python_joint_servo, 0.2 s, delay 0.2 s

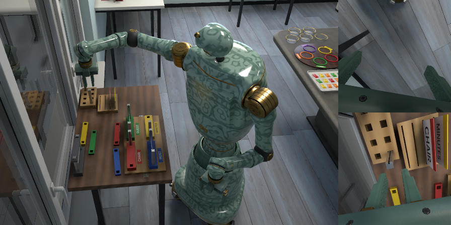R joints 85 80 -67 83 127 -119 -14, 455 -564 945, 0 1 -100, -82 57 1, 26. L joints -3 9 -7 125 61 -140 76, 317 233 685, 0 0 -100, -18 98 0, 110. Torso joints 256. Base. Camera 1097 776 2029, -50 -55 -67, -75 66 2
right.servo_j([1.483, 1.404, -1.172, 1.445, 2.223, -2.077, -0.236])
right.gripper.move(0.026)
left.servo_j([-0.058, 0.159, -0.130, 2.176, 1.060, -2.438, 1.323])
left.gripper.move(0.110)
torso.move(0.256)
base.move(0.000, 0.000, 0.000)

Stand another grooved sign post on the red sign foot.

right.servo_j([1.447, 1.398, -1.173, 1.399, 2.175, -2.015, -0.310])
left.servo_j([-0.058, 0.158, -0.130, 2.176, 1.060, -2.439, 1.324])
